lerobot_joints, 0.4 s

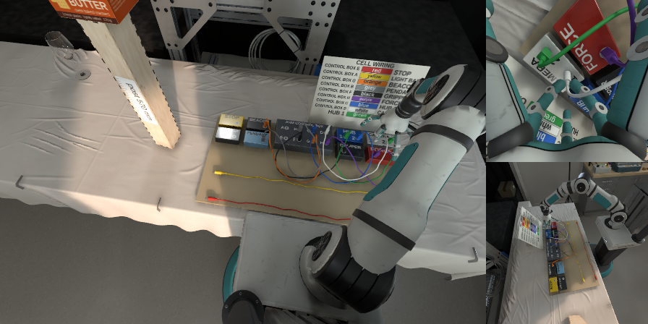R joints 27 55 75 0 49 -114, 636 -292 90, 0 0 -100, 6 100 0, 128, tips 0 -118 127, 112 -37 129, 7 9 147, -51 69 147, -10 -3 147. Torso joints 662. Base. Camera 5 196 870, 46 8 -88, 17 -99 0
{"j1.pos": 26.9, "j2.pos": 55.5, "j3.pos": 75.4, "j4.pos": 0.1, "j5.pos": 49.0, "j6.pos": -113.6, "grip.pos": 81, "thumb_x.pos": 0.0, "thumb_y.pos": -118.3, "thumb_z.pos": 126.9, "index_x.pos": 111.8, "index_y.pos": -36.6, "index_z.pos": 129.0, "middle_x.pos": 7.1, "middle_y.pos": 9.4, "middle_z.pos": 147.5, "ring_x.pos": -50.6, "ring_y.pos": 69.5, "ring_z.pos": 146.7, "little_x.pos": -10.0, "little_y.pos": -3.4, "little_z.pos": 147.3, "t1.pos": 662.4, "forward.pos": 0.0, "left.pos": 0.0, "turn_left.pos": 0.0}

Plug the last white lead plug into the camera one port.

{"j1.pos": 26.9, "j2.pos": 55.6, "j3.pos": 75.6, "j4.pos": 0.2, "j5.pos": 48.8, "j6.pos": -113.6, "grip.pos": 85, "thumb_x.pos": 0.0, "thumb_y.pos": -118.3, "thumb_z.pos": 126.6, "index_x.pos": 111.6, "index_y.pos": -36.5, "index_z.pos": 129.2, "middle_x.pos": 12.7, "middle_y.pos": 17.5, "middle_z.pos": 148.0, "ring_x.pos": -50.1, "ring_y.pos": 68.7, "ring_z.pos": 146.5, "little_x.pos": -20.5, "little_y.pos": -6.2, "little_z.pos": 148.0, "t1.pos": 662.3, "forward.pos": 0.0, "left.pos": 0.0, "turn_left.pos": 0.0}
